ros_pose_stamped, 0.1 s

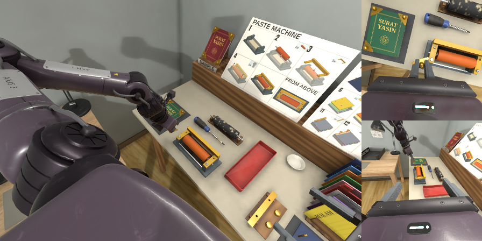R 344 -72 264, 25 91 -33, 97 -21 15, 110. L 384 386 110, 39 2 -92, 6 -100 1, 13. Base. Camera 108 55 661, 46 45 -76, 70 -71 0
right_pose: {position: {x: 0.3444, y: -0.0724, z: 0.2636}, orientation: {x: -0.607, y: -0.543, z: -0.488, w: 0.314}}
right_gripper: {position: 0.1100}
left_pose: {position: {x: 0.3839, y: 0.3860, z: 0.1098}, orientation: {x: -0.979, y: -0.031, z: -0.202, w: 0.002}}
left_gripper: {position: 0.0128}
base: {forward: 0.0000, left: 0.0000, turn_left: 0.000}

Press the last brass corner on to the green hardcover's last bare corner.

right_pose: {position: {x: 0.3443, y: -0.0724, z: 0.2636}, orientation: {x: -0.607, y: -0.543, z: -0.488, w: 0.314}}
left_pose: {position: {x: 0.3917, y: 0.4392, z: 0.1049}, orientation: {x: -0.975, y: -0.091, z: -0.202, w: 0.015}}
left_gripper: {position: 0.0005}
